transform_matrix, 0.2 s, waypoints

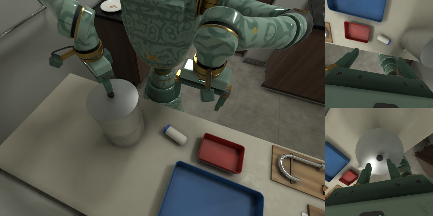R 519 8 360, 0 -1 -100, -46 -89 1, 44. L 478 305 383, 0 0 -100, 0 -100 0, 110. Base. Camera 767 314 773, -49 -20 -85, -38 92 0
right matrix: 0.889 -0.458 0.002 0.519 -0.458 -0.889 -0.008 0.008 0.005 0.006 -1.000 0.360; gripper: 0.044
left matrix: 1.000 0.000 -0.001 0.478 0.000 -1.000 0.000 0.305 -0.001 0.000 -1.000 0.383; gripper: 0.110
base: 0.000 0.000 0.000

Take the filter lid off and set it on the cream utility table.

right matrix: 0.889 -0.458 0.002 0.516 -0.458 -0.889 -0.008 0.008 0.005 0.006 -1.000 0.344; gripper: 0.033
left matrix: 1.000 0.000 0.000 0.478 0.000 -1.000 0.000 0.304 0.000 0.000 -1.000 0.383
